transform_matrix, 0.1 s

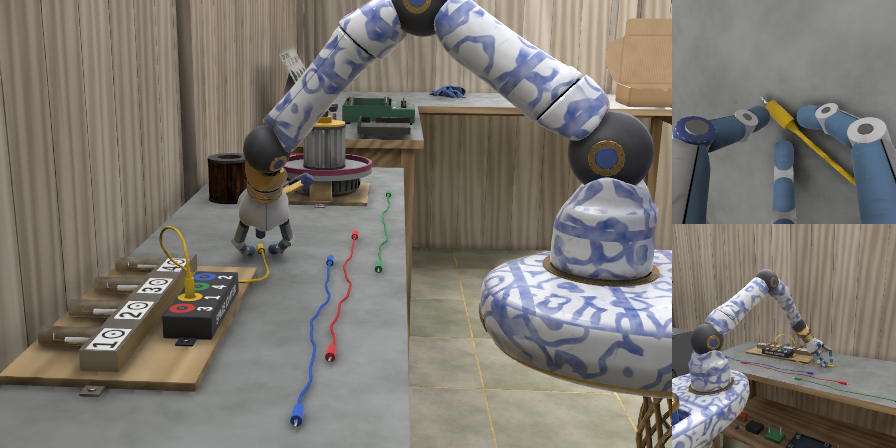R 594 -262 24, 15 -60 -79, -20 76 -62, 28, tips 0 -22 146, 19 11 146, -20 11 146. Base. Camera 353 1152 441, 7 -96 -26, -100 -8 0
matrix: -0.969 -0.199 0.147 0.594 -0.247 0.760 -0.601 -0.262 0.008 -0.619 -0.785 0.024; gripper: 0.028; thumb: 0.000 -0.022 0.146; index: 0.019 0.011 0.146; middle: -0.020 0.011 0.146
base: 0.000 0.000 0.000

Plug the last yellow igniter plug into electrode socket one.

matrix: -0.969 -0.199 0.148 0.594 -0.248 0.759 -0.601 -0.262 0.007 -0.619 -0.785 0.016; gripper: 0.025; thumb: 0.000 -0.020 0.146; index: 0.017 0.010 0.145; middle: -0.017 0.010 0.145
